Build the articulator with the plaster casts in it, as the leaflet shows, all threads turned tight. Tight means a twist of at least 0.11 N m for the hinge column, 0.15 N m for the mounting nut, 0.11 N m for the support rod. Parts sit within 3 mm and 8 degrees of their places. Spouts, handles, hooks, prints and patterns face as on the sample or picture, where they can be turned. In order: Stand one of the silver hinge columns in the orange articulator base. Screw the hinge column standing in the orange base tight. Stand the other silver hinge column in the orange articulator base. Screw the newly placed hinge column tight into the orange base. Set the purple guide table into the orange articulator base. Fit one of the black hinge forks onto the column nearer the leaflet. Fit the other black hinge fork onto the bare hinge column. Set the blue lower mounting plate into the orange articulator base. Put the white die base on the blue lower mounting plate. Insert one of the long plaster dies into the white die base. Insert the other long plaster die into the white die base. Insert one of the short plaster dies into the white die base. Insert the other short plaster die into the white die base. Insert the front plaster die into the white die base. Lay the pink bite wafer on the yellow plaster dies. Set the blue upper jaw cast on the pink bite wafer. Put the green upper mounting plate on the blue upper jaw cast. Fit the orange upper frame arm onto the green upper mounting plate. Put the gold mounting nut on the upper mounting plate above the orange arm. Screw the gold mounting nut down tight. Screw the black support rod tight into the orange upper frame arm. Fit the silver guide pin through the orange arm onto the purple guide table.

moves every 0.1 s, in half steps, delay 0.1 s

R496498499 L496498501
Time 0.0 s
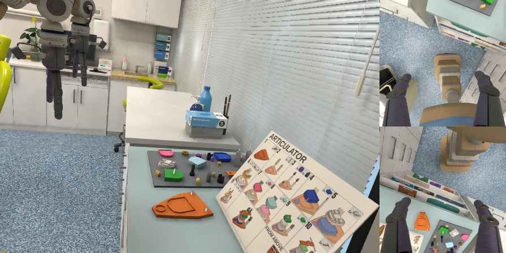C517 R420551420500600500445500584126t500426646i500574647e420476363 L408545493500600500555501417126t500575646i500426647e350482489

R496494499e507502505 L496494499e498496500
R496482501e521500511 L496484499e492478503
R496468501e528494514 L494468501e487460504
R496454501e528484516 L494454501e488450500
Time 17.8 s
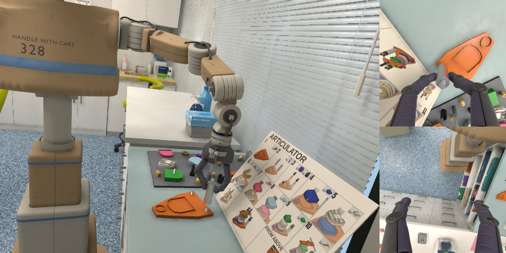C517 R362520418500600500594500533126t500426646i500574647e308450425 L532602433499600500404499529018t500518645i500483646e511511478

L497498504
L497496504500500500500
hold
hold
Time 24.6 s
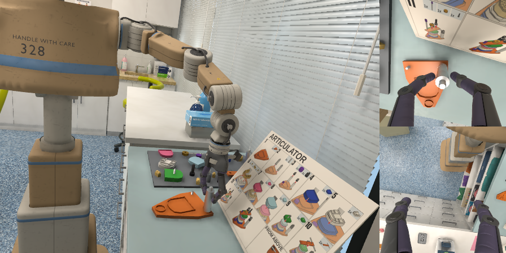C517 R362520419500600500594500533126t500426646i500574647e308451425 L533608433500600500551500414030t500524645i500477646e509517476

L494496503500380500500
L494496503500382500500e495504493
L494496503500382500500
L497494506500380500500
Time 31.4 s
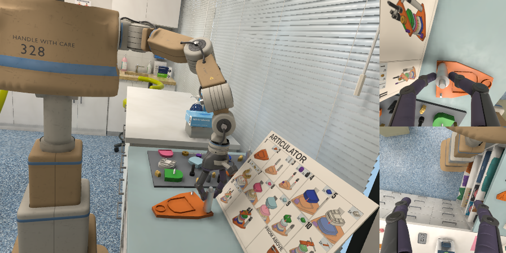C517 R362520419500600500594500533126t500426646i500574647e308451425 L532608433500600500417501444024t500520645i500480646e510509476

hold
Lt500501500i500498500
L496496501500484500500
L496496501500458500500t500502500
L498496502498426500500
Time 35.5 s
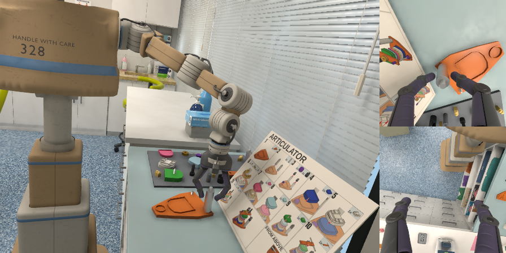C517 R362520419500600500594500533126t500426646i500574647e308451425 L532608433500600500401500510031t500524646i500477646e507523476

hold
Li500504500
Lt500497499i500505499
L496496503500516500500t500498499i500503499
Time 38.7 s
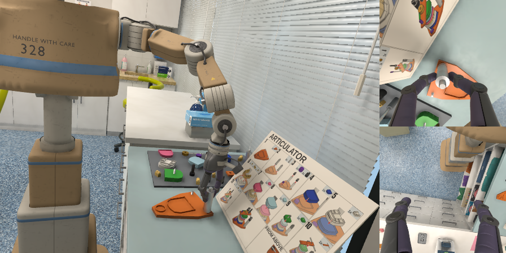C517 R362520419500600500594500533126t500426646i500574647e308451425 L532609433500600500436500423020t500518646i500482646e510511476

L496496501500530500500
Li500509497
Lt500495498i500508497
L496496503
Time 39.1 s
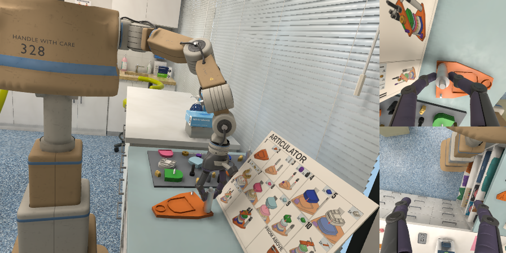C517 R362520419500600500594500533126t500426646i500574647e308451425 L532609433500600500417500444020t500518646i500481647e509510475

hold
Lt500494498i500510497
Lt500497499i500505499
Lt500500501i500500501
Lt500502500i500498500
Lt500504500i500496500
Lt500504499
hold
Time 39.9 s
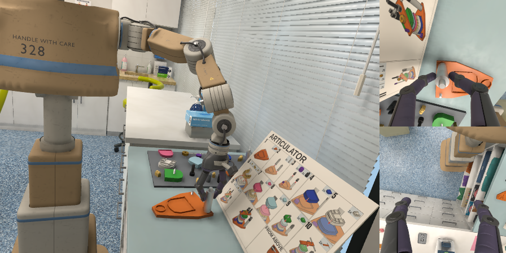C517 R362520419500600500594500533126t500426646i500574647e308451425 L532609433500600500417500444026t500521646i500479647e510509476

Lt500502500
hold
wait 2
L496496501500484500500
L496496501500458500500
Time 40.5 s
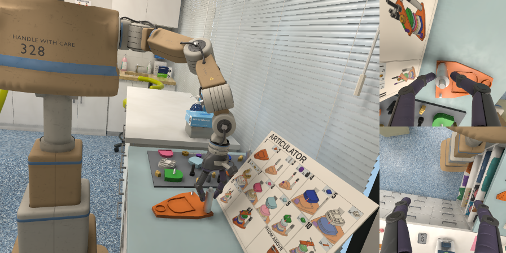C517 R362520419500600500594500533126t500426646i500574647e308451425 L532609433500600500418500443030t500524646i500477647e510510476

L497496504500428498500
L497496504500400498500
L497496504500386500500
L496496503500380500500
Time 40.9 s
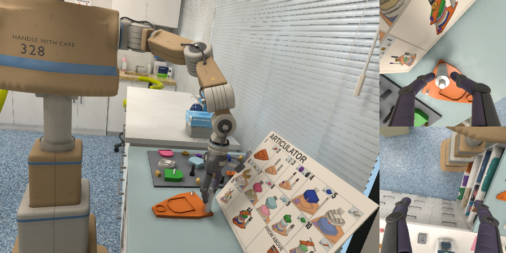C517 R362520419500600500594500533126t500426646i500574647e308451425 L532609433500600500460501408030t500524646i500477647e510512476

L497496504500380500500
L496496503500378500500
L496496503500382500500
L496496503500380500500
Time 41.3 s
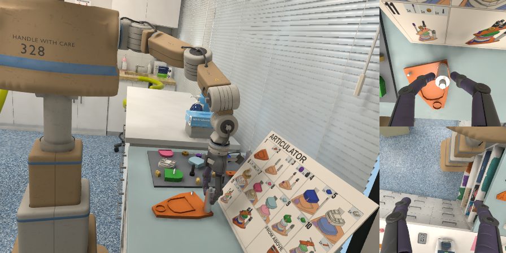C517 R362520419500600500594500533126t500426646i500574647e308451425 L532609433500600500532500405030t500524646i500477647e509515476

L496496503500380500500
L495496505500380500500
L496496503500380500500
L495496505500380500500
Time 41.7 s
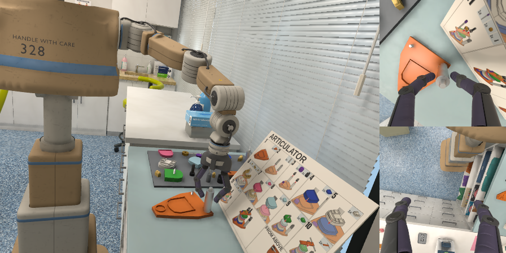C517 R362520419500600500594500533126t500426646i500574647e308451425 L532609433500600500592500461030t500524646i500477647e508518476

L496496503500380500500e493502491
L495496505500378500500
L496494503500380500500
L495496505500380500500
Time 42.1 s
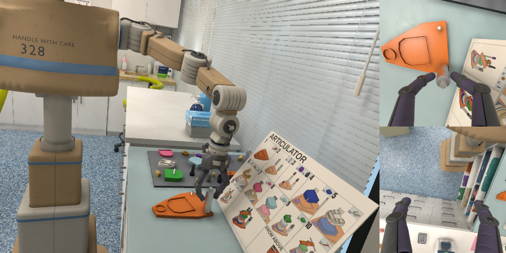C517 R362520419500600500594500533126t500426646i500574647e308451425 L532609433500600500585500552030t500524646i500477647e508519475

L496494503500380500500
L495496505500380500500
L495496505500378500500
L493496505500378500500
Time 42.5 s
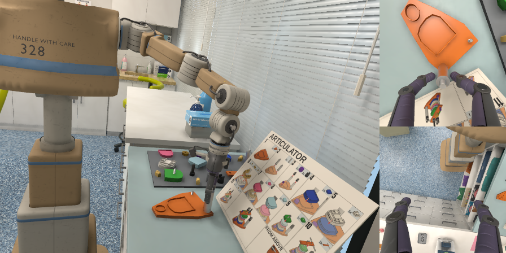C517 R362520419500600500594500533126t500426646i500574647e308451425 L532609433500600500517500599030t500524646i500477647e507521475

L494496503498380500500
L496496503498380500500
L495496505500380500500
L495494505500382500500
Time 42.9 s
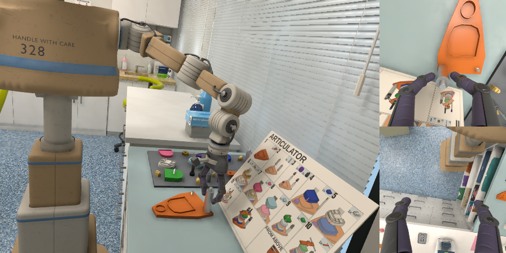C517 R362520419500600500594500533126t500426646i500574647e308451425 L532609433500600500437500577030t500524646i500477647e507523476

L496494503500392500500
L496496503500410500500
L494496503500436500500
L496496503500468500500
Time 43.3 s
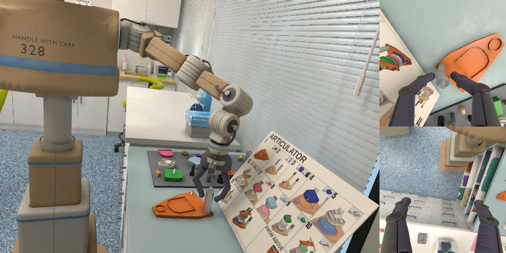C517 R362520419500600500594500533126t500426646i500574647e308451425 L532609433500600500402500518030t500524646i500477647e507523476

hold
hold
hold
Lt500495500i500506500
hold
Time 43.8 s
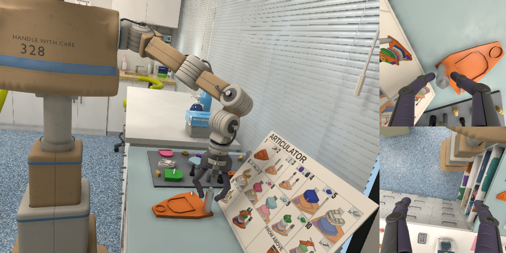C517 R362520419500600500594500533126t500426646i500574647e308451425 L532609433500600500400500510030t500524646i500477647e506523475

Lt500495500
Lt500494498i500509497
L493496505498516500500t500490496i500516493
L493496505498542500500
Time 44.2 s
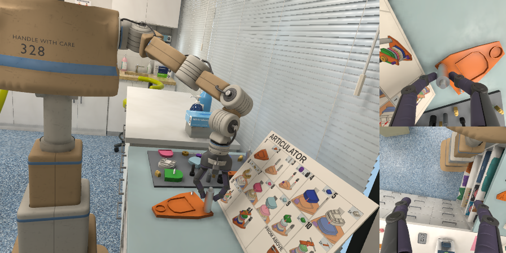C517 R362520419500600500594500533126t500426646i500574647e308451425 L532609433500600500401500511021t500519646i500482647e506523475

L494496503500574500500t500491497i500514495
L494496503500598498500t500491497i500515495
L494496503500614498500t500489496i500517494
L495496505500618500500
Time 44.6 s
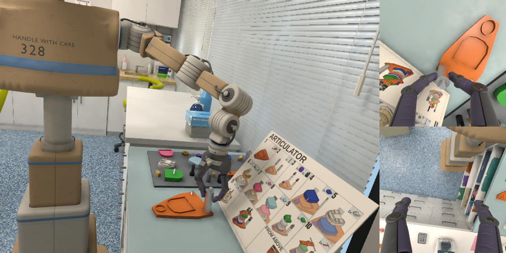C517 R362520419500600500594500533126t500426646i500574647e308451425 L532609433500600500422501562019t500518646i500482646e507523476

L496496503500620500500t500490497i500516494
L496496503500620500500i500515495
L496496503500620500500
L496496503500622500500t500491497i500513495
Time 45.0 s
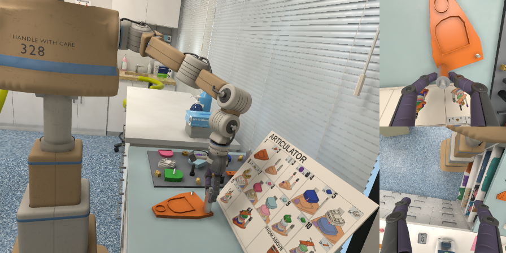C517 R362520419500600500594500533126t500426646i500574647e308451425 L532609433500600500483500599019t500519646i500483646e506522475

L496496503498620500500t500492497i500512496e504488501
L496496503498618500500t500493498i500510497
L495496505500620500500t500493498i500509497
L496496503500622498500
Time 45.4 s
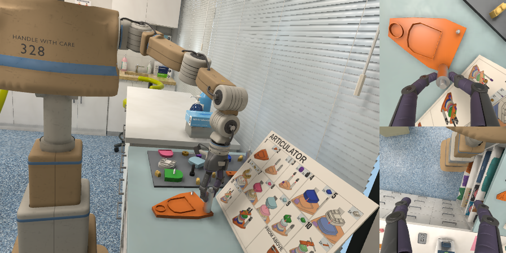C517 R362520419500600500594500533126t500426646i500574647e308451425 L532609433499600500571501571020t500519646i500483647e507520475

L496496503500620498500t500494498i500509497
L496496503500620500500i500508497
L496498503500620500500t500495498i500507497
L496498503498622500500i500507498
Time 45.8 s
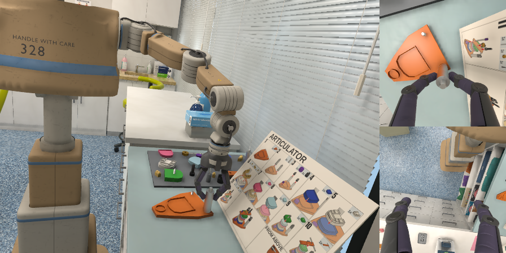C517 R362520419500600500594500533126t500426646i500574647e308451425 L532609433499600501600501494020t500519646i500482647e508518475

L494496503498620500500
L494496501500622500500t500492497i500512496
L496496501500618500500t500489497i500515495
L494496501500620500500
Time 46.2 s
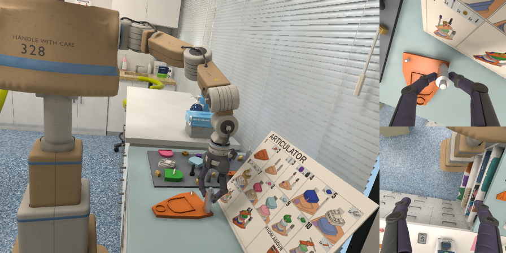C517 R363520419500600500594500533126t500426646i500574647e308451425 L532609433500600501561501421020t500519646i500482647e509515476

L494496501498618498500t500490497
L494496503498618500500t500492497i500513495
L494496503500620500500t500494498i500510497e497494494
L494498503500620500500t500496498i500508497
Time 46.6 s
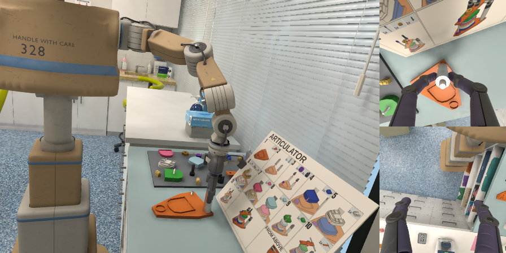C517 R362520419500600500594500533126t500426646i500574647e308451425 L532609433500600500483500402020t500518646i500482647e510511476

L494498503500612500500t500496499i500507498e495502493
L496496503500592500500t500497499i500506498
L496496501500562500500t500495498i500509497
L496496501498530500500i500510497
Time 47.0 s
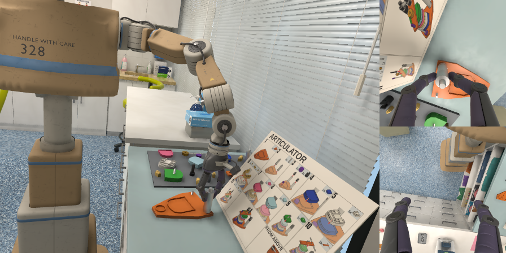C517 R362520419500600500594500533126t500426646i500574647e308451425 L532609433500600501422501438021t500519646i500481647e509510476

hold
Lt500494498i500512496
Lt500493498i500513496
Lt500497499i500507498
Lt500501500i500500501
Lt500503500i500498500
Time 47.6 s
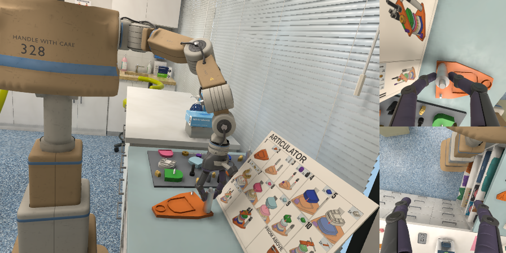C517 R362520419500600500594500533126t500426646i500574647e308451425 L532609433500600500417500444020t500518646i500481647e510510476

Lt500504500i500496500
Lt500504500
Lt500502500
Lt500501500i500498500
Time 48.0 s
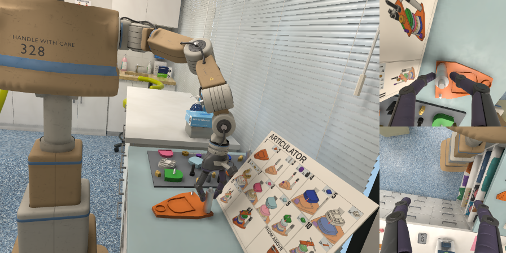C517 R362520419500600500594500533126t500426646i500574647e308451425 L532609433500600500417500444029t500523646i500477647e510510476

hold
Lt500501500
hold
L496496503500486500500
L496496503500458500500
L497496504500428500500
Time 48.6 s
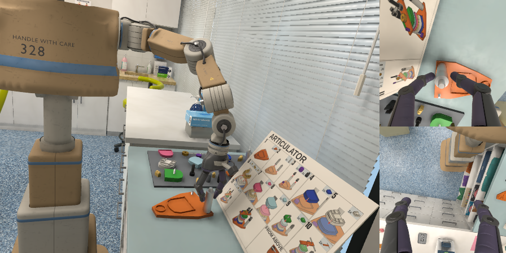C517 R362520419500600500594500533126t500426646i500574647e308451425 L532609433500600500419500441031t500524646i500476647e510510476

L498496502500402500500
L497496504500390500500
L497498504502382500500
L497496504502382500500
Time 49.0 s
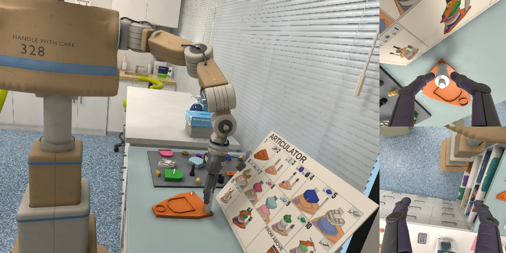C517 R362520419500600500594500533126t500426646i500574647e308451425 L532609433500600500479500402031t500524646i500476647e510513476

L496496501500384500500
L494496503500382500500
L495496505500382500500
L496496503500382500500
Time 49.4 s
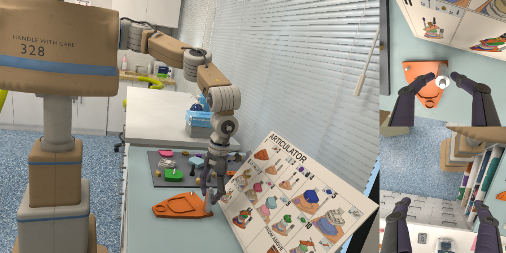C517 R362520419500600500594500533126t500426646i500574647e308451425 L532609433500600500549500413031t500524646i500476647e509516476

L496496503500384500500
L496496503500382500500
L495496505502384500500
L495496505500382500500e493504491
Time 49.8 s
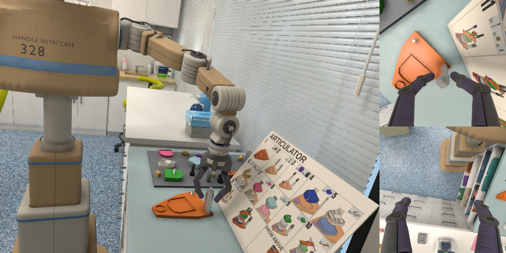C517 R362520419500600500594500533126t500426646i500574647e308451425 L532609433500600500599500488031t500524646i500476647e508519475

L494496503500384500500e496498497
L496494503500392500500
L496494503500410500500
L495496505500436500500
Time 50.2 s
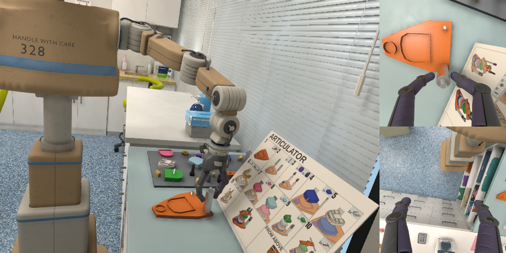C517 R362520419500600500594500533126t500426646i500574647e308451425 L532609432500600500584500554031t500524646i500476647e507519475

L495496505500470500500
hold
hold
hold
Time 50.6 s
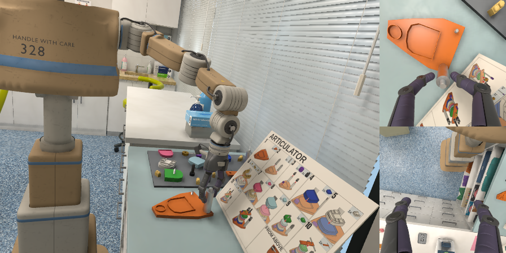C517 R362520419500600500594500533126t500426646i500574647e308451425 L532609433499600500565500576031t500524646i500476647e507520475

Lt500496500i500506499
hold
Lt500496500i500506499
Lt500496500i500505500
Lt500495499i500508498
Lt500484494i500523490
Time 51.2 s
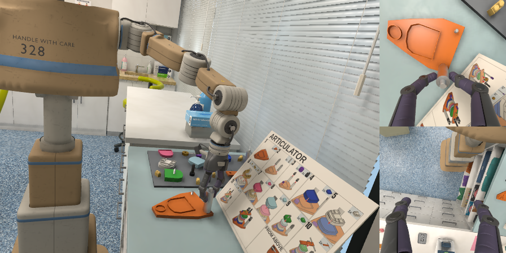C517 R362520419500600500594500533126t500426646i500574647e308451425 L532609433499600500565500576023t500520646i500481647e507520475

Lt500475488i500536480
Lt500473486i500538477
L496496503500516500500t500472486i500539477
L495496505500542500500
L494496503498572500500t500475488i500536480e504490501
L496498503498598500500t500481492i500528487
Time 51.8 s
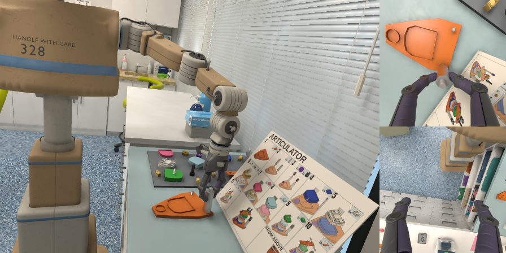C517 R362520419500600500594500533126t500426646i500574647e308451425 L533609432499600500571500571018t500518645i500483646e506520474

L495498505500612500500t500487495i500519492
L496498503500616498500t500485494i500523490
L496498503500618498500t500482492i500527487
L496498503500616500500t500479491i500531485
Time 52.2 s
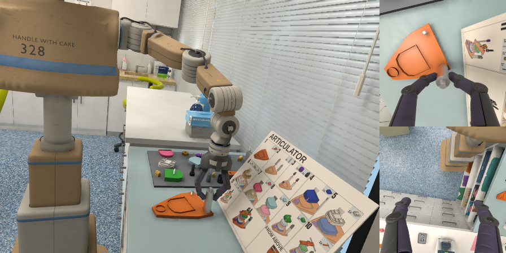C517 R362520419500600500594500533126t500426646i500574647e308451425 L532609433499600500600501498019t500518645i500483646e508517475

L496498503500618500500t500476489i500534482
L496498503500618500500t500474487i500537478
L496498503498618500500t500473486i500539477
L496498503498618500500
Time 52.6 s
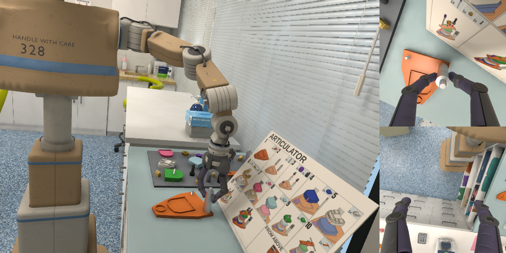C517 R362520419500600500594500533126t500426646i500574647e308451425 L532609433500600501567501426018t500518645i500483646e508514475

L496498503500614500500
L496498503500612498500e497498494
L496498501498600498500
L498498502498582500500e498506498
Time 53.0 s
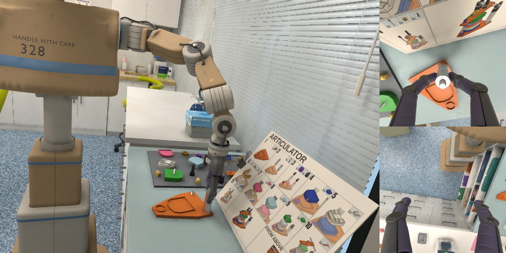C517 R362520419500600500594500533126t500426646i500574647e308451425 L532609433500600501492501400018t500518645i500483646e509511475

L498496502500566500500
L496496501500546500500
L496498501500532500500t500475489i500536480
L496496501498522500500t500480491i500531484
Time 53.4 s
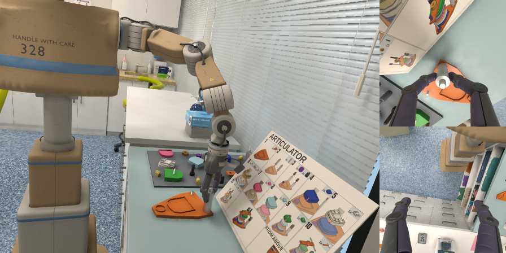C517 R362520419500600500594500533126t500426646i500574647e308451425 L532609433501600501447501416018t500518645i500483646e509511475

L496496501498514500500t500477490i500534482
Lt500475487i500538478
L496498501500502500500t500473487i500539477
hold
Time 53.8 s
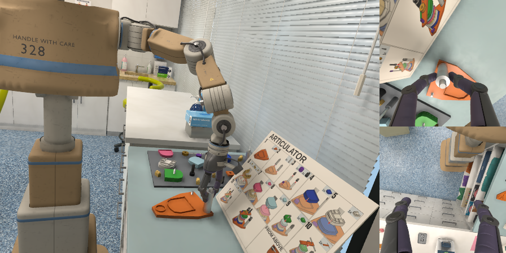C517 R362520419500600500594500533126t500426646i500574647e308451425 L532609433501600500437500422018t500518645i500483646e510510476

hold
L496496501t500486495i500522491
L496496503t500501500i500501500
Lt500502500i500498500
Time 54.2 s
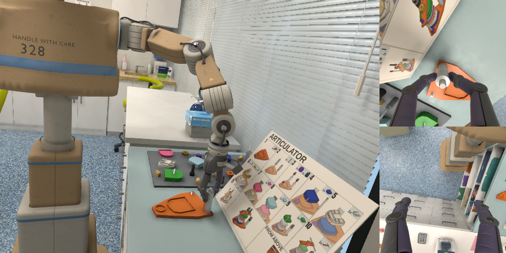C517 R362520419500600500594500533126t500426646i500574647e308451425 L532609433501600500437501422019t500518645i500483646e509510476

L496494503t500504500i500496500
L496482503t500507500i500493500
L497466504t500508500i500492500
L499442506500498500500t500505500i500495500e509474509
